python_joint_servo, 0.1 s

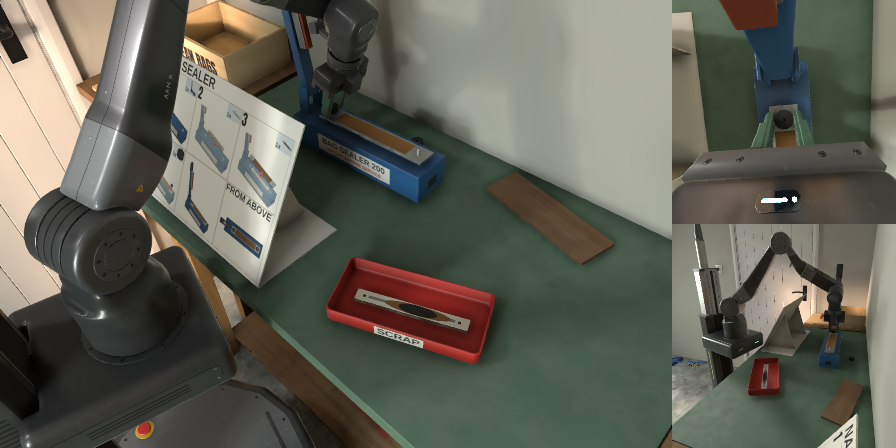R joints -28 50 70 23 58 -91, 572 285 103, -10 33 -94, 96 29 0, 27. Torso joints 482. Base. Camera 144 -604 736, 29 64 -71, 87 -48 -7
arm.servo_j([-0.483, 0.867, 1.225, 0.405, 1.016, -1.596])
arm.gripper.move(0.027)
torso.move(0.482)
base.move(0.000, 0.000, 0.000)

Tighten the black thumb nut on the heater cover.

arm.servo_j([-0.515, 0.809, 1.351, 0.372, 0.780, -1.097])
arm.gripper.move(0.020)
